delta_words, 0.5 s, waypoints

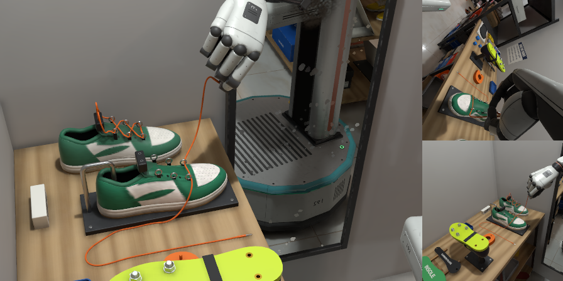R 14 688 1050, -48 87 -7, -3 -10 -99, 0, tips 26 57 155, 28 73 157, 9 64 89, -15 60 79, -31 60 72. Base. Camera 918, 0 62 78, 100 0 0

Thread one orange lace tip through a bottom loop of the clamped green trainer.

R left 14 down 60 near 25 tipnear 20 cw 31 tipright 8t501512494i501490494m500500500r500500500l501500500 B500500500
